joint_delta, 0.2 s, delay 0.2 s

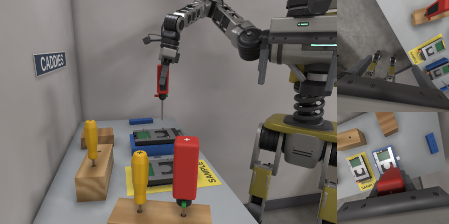R joints 40 137 -53 129 107 -60 53, 223 -496 256, 13 -15 -98, -77 -64 -1, 42. L joints 111 5 -91 84 -69 93 -101, 400 -52 316, 0 0 -100, 0 -100 0, 110. Torso joints 441. Base. Camera 914 -29 376, -81 -51 -28, -54 84 2

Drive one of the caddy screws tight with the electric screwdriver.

R522495468515472501510459 L501500500501500500501500 B500500500
